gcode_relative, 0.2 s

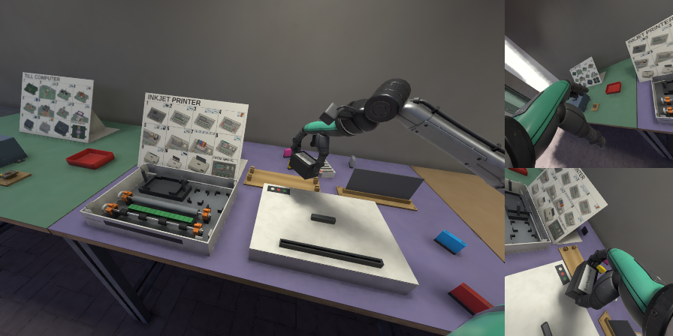R 514 -320 195, 10 4 -99, 99 12 10, 70, tips 15 5 124, 24 90 125, 6 90 125, -10 43 56, -22 42 51. L 532 394 374, 34 1 -94, -94 -1 -34, 96, tips 15 12 123, 21 -106 124, 4 -106 125, -13 -107 122, -28 -104 102. Base. Camera 170 -31 438, 77 -30 -56, -32 -94 6

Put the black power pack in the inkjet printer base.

T1 G91 G1 X19.2 Y46.0 Z0.1 A0.0 B-0.3 C-5.6 S55.4
